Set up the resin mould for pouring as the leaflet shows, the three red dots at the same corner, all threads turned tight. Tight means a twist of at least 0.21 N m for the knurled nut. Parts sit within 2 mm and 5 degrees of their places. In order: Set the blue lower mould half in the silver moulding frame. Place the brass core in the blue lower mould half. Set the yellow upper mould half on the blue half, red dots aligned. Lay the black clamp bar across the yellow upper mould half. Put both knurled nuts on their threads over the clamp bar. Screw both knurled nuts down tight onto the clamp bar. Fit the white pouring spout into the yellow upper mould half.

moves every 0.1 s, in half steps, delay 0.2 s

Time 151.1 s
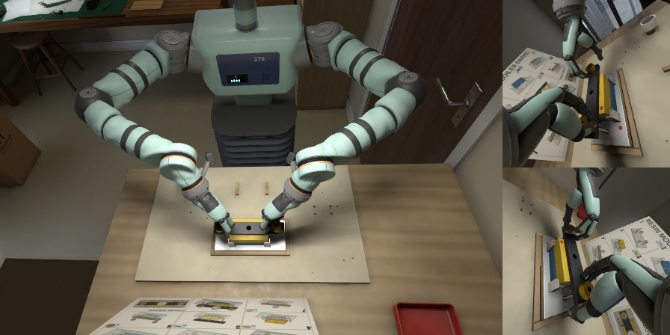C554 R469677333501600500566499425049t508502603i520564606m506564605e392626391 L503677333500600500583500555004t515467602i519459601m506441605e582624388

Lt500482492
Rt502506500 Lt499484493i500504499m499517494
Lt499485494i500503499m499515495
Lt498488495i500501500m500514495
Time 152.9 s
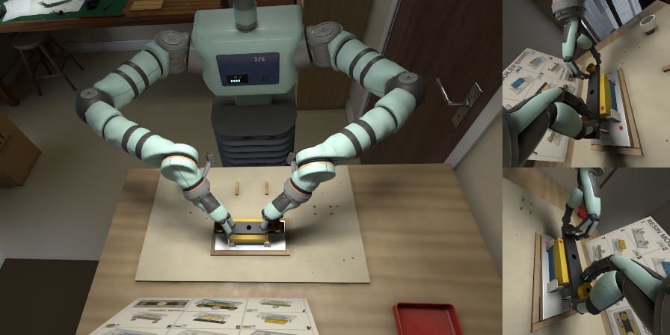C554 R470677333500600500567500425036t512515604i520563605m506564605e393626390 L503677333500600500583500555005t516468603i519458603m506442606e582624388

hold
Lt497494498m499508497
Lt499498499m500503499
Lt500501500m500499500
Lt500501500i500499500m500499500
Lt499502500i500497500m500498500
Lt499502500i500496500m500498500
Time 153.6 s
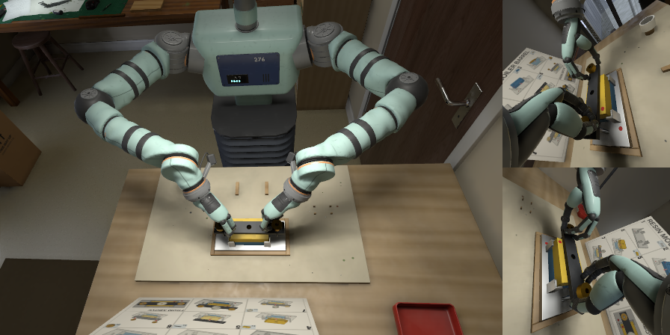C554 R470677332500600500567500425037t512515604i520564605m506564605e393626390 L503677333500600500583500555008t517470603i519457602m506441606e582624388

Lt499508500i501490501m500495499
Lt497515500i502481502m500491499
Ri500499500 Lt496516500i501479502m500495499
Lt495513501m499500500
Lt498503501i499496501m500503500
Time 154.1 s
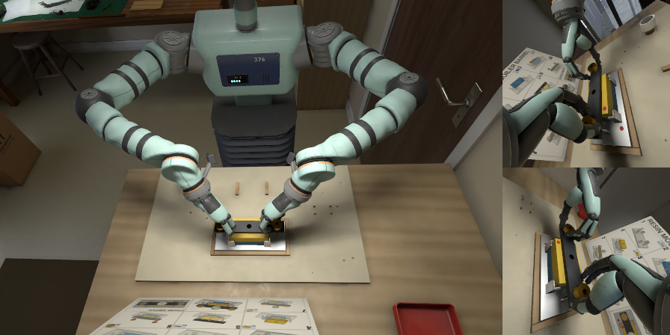C554 R470677332500600500567500425037t512515604i520565605m506564605e393626390 L503677333500600500583500555024t516478604i520447603m506435605e582624388

Lt499498501i499502501m500503500
hold
Lt500498500i500502500
hold
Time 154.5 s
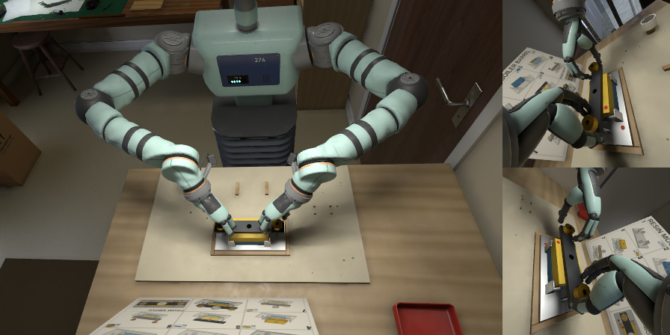C554 R470677332499600500567500425037t512515604i520564605m506564605e393625390 L504677333500600500583500555040t512487605i520434605m506435605e582624388

R500496503 L501496502
R495482504 L503482500
R488468507t500497500i500503500m499503500 L511464501500498500500
R474458525500492500500t500493500i500507500m499507500 L537454512502488499500
R460454549500484500500m500506500 L564450523502476499500
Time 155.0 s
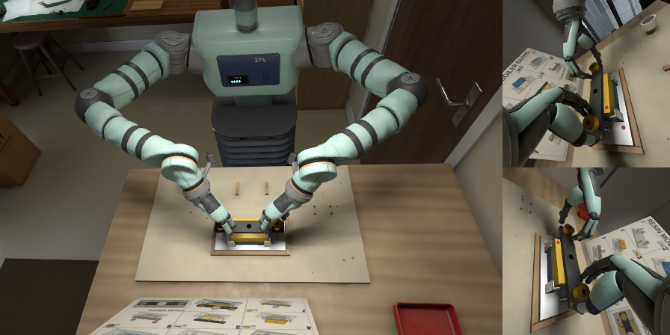C554 R470676332500600500567500425037t512515604i520564605m506564605e393625391 L504676332500600500583501555036t512485605i520436605m506436605e582623388

R446470568500478500500 L586462532500470500500
R439488578502474499500 L597476533500466500500
R436496581502474499500 L602482532502464499500
R435498579503474500500 L595486530502466499500
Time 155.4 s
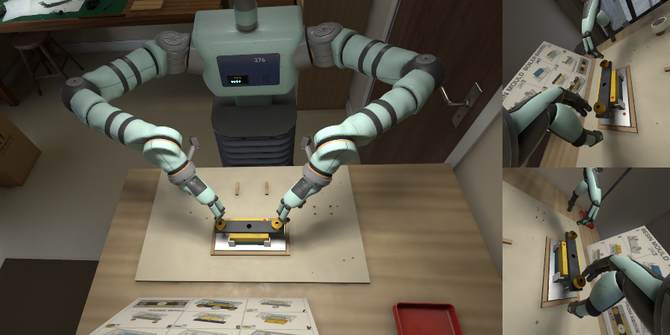C554 R463669339500600499572500431048t512509605i520570605m505570605e382621398 L514667335500600500576500565036t512485605i520436605m506436605e593616397

R435498579503474500500 L571490523502476499500
R435500579503474500500 L548492516502484499500
R438508574503474500500 L523494510
R447516565503474500500 L507496505
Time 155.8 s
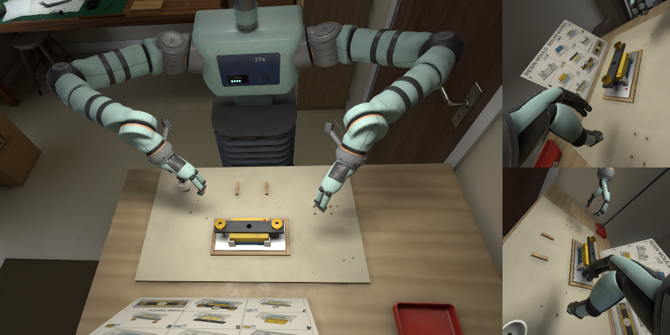C554 R447668359500600499586499448050t512508604i520571605m506570605e368621414 L537664342500600500556500583036t512485605i520436605m506436605e605613410

R465532543 L501498502
R483546521501494502500
R493544508501498502500
R498534504
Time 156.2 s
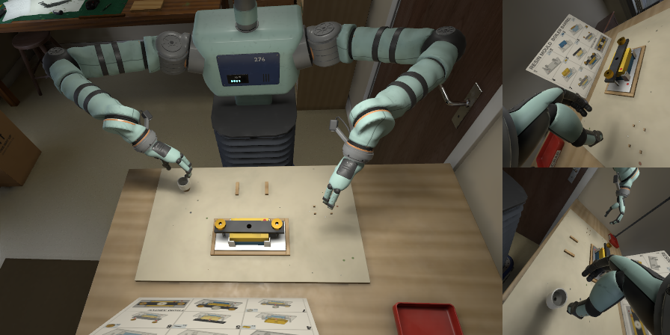C554 R437671372500600500593499463050t512508605i520571605m506570605e360620428 L540663343500600500553500585036t512485605i520436605m506436605e606612413

R500518503
hold
hold
hold
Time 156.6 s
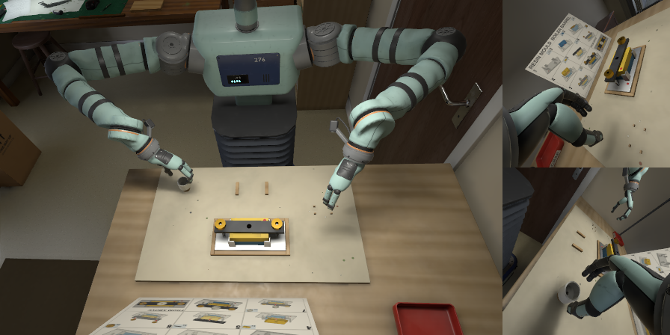C554 R435681373500600500593500464050t512508605i520571605m506570605e360623428 L540664343500600501553500585036t512485605i520436605m506436605e606612412

hold
hold
R500496503
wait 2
L500498503500498500500
hold
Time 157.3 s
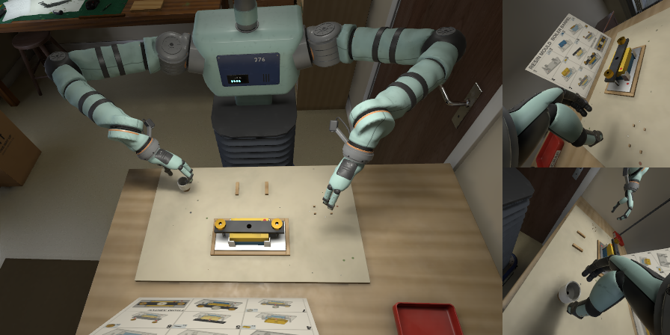C554 R435680373500600500593500464050t512508604i520571605m506570605e360623428 L540664343500600500553500585036t512485605i520436605m506436605e606612412

hold
R502508503
R505518503 L501496502
R504522502
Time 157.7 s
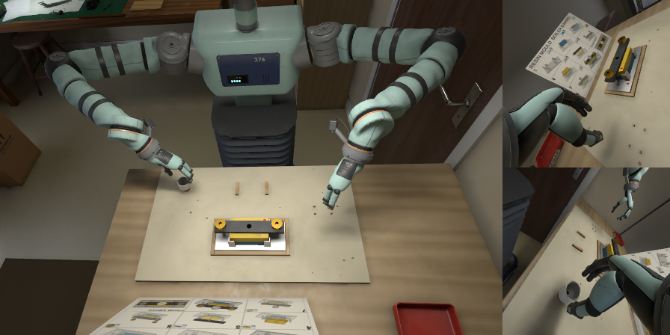C554 R435681373500600500593500464050t512508604i520571605m506570605e360623428 L540664343500600501552499585036t512485605i520436605m506436605e606612412

R504526502t500504500i500497500m500497500
R501524502t500506500i500495500m500495500e504506489
R500518503i500495500m500495500
R500508503i500499500m500499500
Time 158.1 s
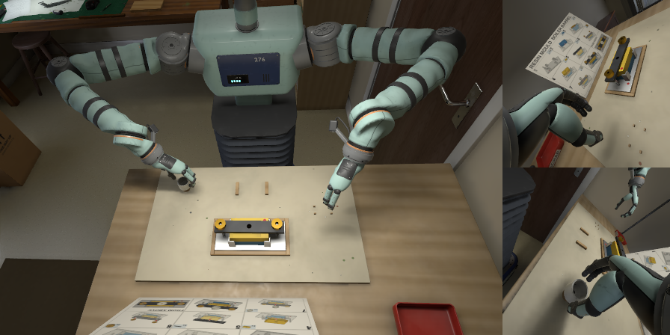C554 R436687373500600501593500464047t512510605i520569605m506569605e360626427 L540664343500600501552499585036t512485605i520436605m506436605e606612412

Rt501508499i500496500m500496499
Rt500501500i500499500m500499500
Rt501505500i500496500m500496500
Rt500502500i500496500m500497500
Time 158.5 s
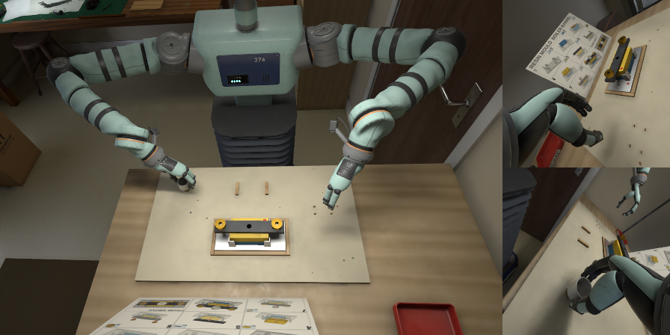C554 R436689373500600500593500463036t513517604i520565605m506565605e360626426 L540664343500600501552499585036t512485605i520436605m506436605e606612412

Rt500504500i500495500m500495500
Rt500501500i500499500m500499500
Rt500508498i500498499m500498499
Rt501514497i499495499m500495499
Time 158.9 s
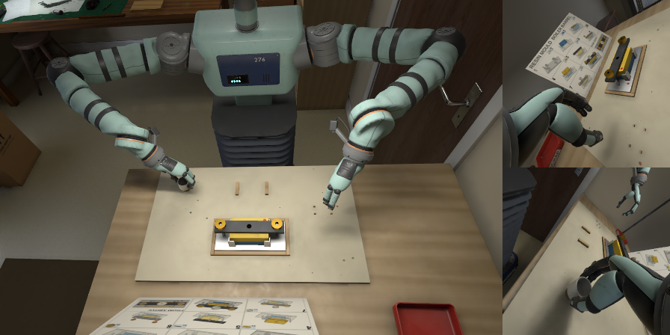C554 R436689373500600500593500464032t513517605i520562605m506562605e360626426 L540664343500600501552499585036t512485605i520436605m506436605e606612412

Rt501516496i499493499m499493498
Ri499492499
Rt501515496i499491498m500492497
hold
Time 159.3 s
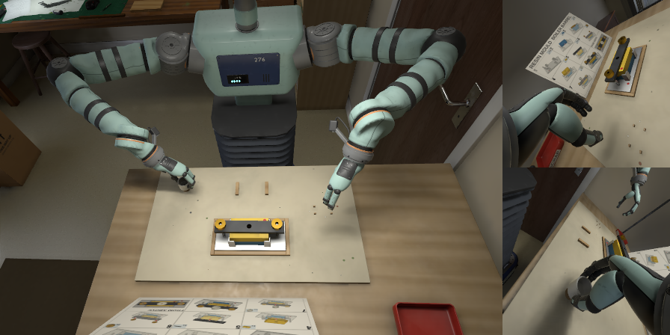C554 R436689373500600500593500464030t513520604i520562605m505562605e360626426 L540664343500600501552499585036t512485605i520436605m506436605e606612412

Rm500492498
hold
hold
R500482503
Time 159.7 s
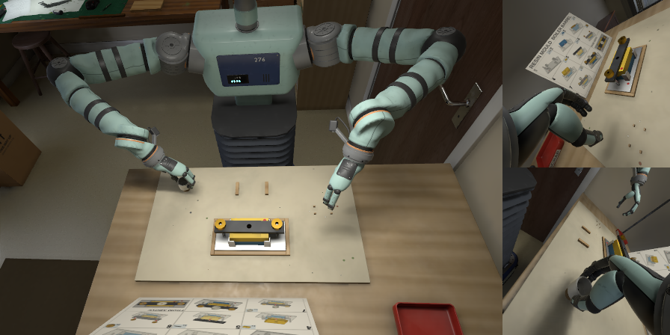C554 R436689373500600500593500464029t513519604i520561605m505561605e360626426 L540664343500600501552499585036t512485605i520436605m506436605e606612412

R501464502
R504436499
R509416495500502500500
R532426480499520498500
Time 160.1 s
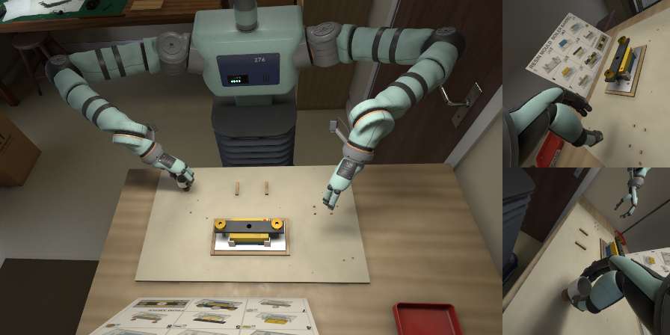C554 R436683373500600500593500464029t513519604i520561605m505561605e360624427 L540664343500600501552499585036t512485605i520436605m506436605e606612412

R555446460499540498500
R570462447500548500500
R578472441499552498500
R578476441497554500500
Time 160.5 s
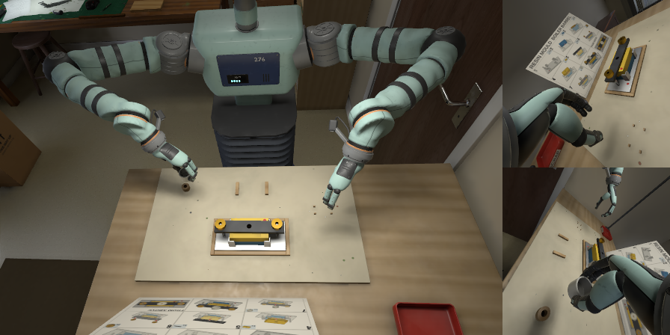C554 R444669366500600500584500446029t513519604i520561605m505561605e363619422 L540663343500600501552499585036t512485605i520436605m506436605e606612412

R578476441497554500500
R578476441496554498500
R580478443496554498500
R580478443496554498500
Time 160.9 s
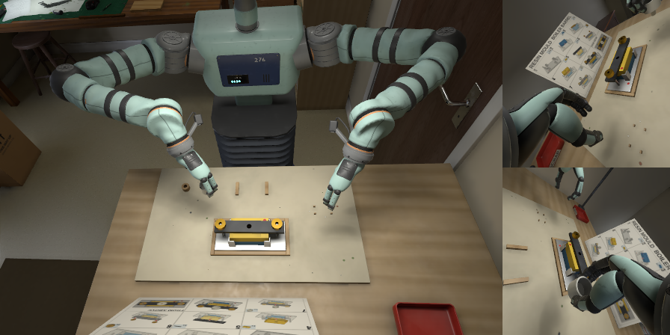C554 R462664353500600500555500417029t513519604i520561605m505561605e378617404 L540664343500600501552499585036t512485605i520436605m506436605e606612412

R577478442496554498500
R572484446497554500500
R563496453496548501500
R539520469496530501500
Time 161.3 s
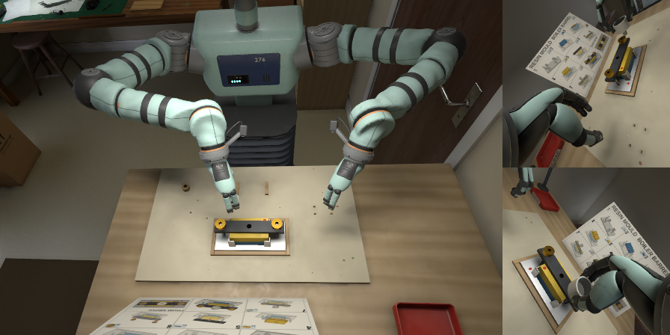C554 R477660341501600499522499402029t513519604i520561605m505561605e400611390 L540664343500600501552499585036t512485605i520436605m506436605e606612412

R519540485
R503544495499502498500
R497534500
R498518504
